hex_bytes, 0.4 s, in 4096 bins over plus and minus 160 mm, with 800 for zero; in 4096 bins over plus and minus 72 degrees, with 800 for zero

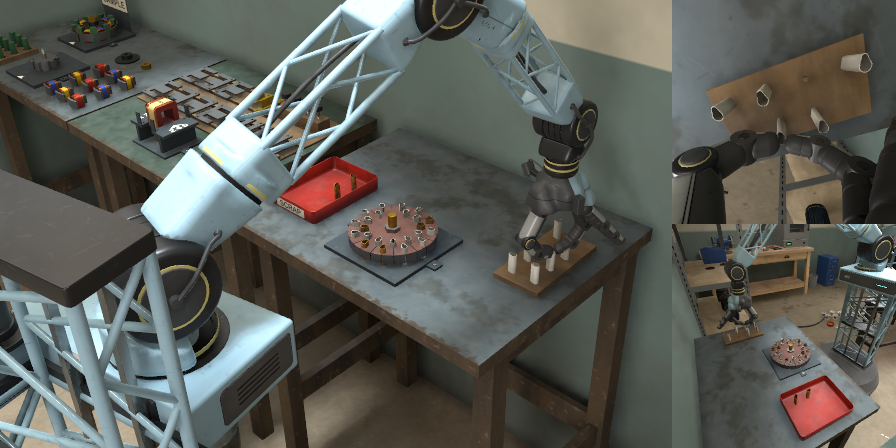R 345 943 1313, 1 100 0, 92 -1 38, 4, tips 0 -17 158, 30 122 160, 0 11 160, -30 121 160. Camera 1814, -4 54 84, 100 7 0

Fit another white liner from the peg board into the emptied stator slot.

8058006EF8008007F9FFF8008217F28007B983D8007D87F28007B783C
